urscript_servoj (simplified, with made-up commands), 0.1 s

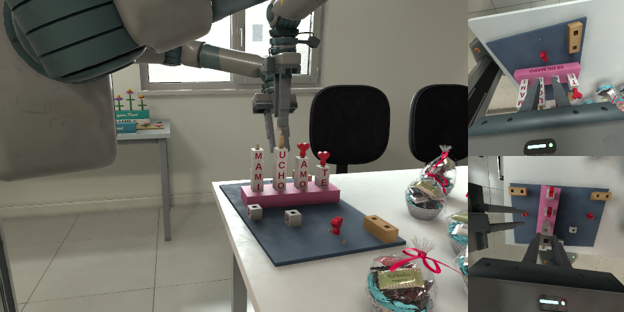R joints 111 7 -107 93 -69 76 100, 569 55 1016, 0 0 -100, -35 -94 0, 28. L joints 93 38 -103 87 122 -67 -70, 630 131 920, -19 -47 -86, 94 -34 -2, 31. Torso joints 686. Base. Camera 20 -628 1151, 49 83 -26, 86 -51 0
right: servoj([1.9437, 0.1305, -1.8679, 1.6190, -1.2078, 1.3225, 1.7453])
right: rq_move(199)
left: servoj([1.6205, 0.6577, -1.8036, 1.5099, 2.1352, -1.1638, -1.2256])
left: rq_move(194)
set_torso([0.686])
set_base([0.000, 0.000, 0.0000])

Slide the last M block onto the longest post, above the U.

right: servoj([1.9191, 0.1330, -1.8691, 1.5920, -1.2004, 1.3241, 1.7162])
right: rq_move(253)
left: servoj([1.6201, 0.6571, -1.8034, 1.5087, 2.1355, -1.1641, -1.2258])
